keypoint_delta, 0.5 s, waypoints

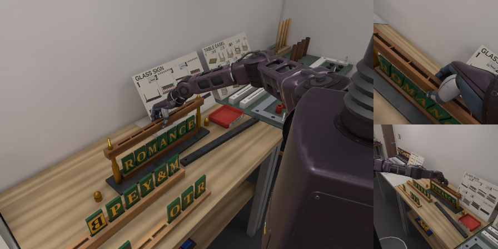R -112 567 805, -14 98 -15, -82 -3 57, 23, tips 14 21 104, 17 58 105, 4 56 106, -11 55 102, -23 53 91. Base. Camera 729, -1 58 82, 100 1 0

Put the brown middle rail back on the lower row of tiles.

R500508499487500508512501491t504548468i500469486m501484493r501492497l499498501 B500500500
